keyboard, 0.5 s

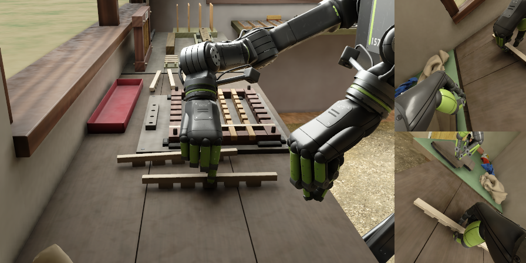R 22 364 724, 0 100 0, 3 0 -100, 7, tips 15 31 124, 16 63 125, 6 44 74, -10 40 66, -22 39 59. L 158 294 521, 1 100 1, 98 -1 21, 0, tips 14 -38 123, 19 -49 125, 6 -44 68, -10 -41 60, -21 -40 55. Base. Camera 378, 0 36 93, 100 1 0

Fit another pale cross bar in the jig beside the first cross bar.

R> f2 x4 thumb 0 3 1 index 0 -3 0
